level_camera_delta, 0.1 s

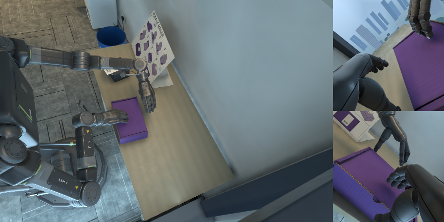R -122 993 506, 24 96 15, 82 -28 49, 69, tips 15 4 124, 21 89 125, 5 87 126, -13 89 122, -27 89 109. L 21 999 616, 15 94 -31, -28 34 90, 96, tips 15 12 123, 21 -106 124, 4 -106 125, -13 -107 122, -28 -105 102. Base. Camera 1862, 12 86 50, 99 -14 0

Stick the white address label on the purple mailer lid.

R500467501500500500498t500501500i500498500m500501499r500500500l499502500 L498455518500500500500t500500500i500500500m500500500l500500500 B500500500
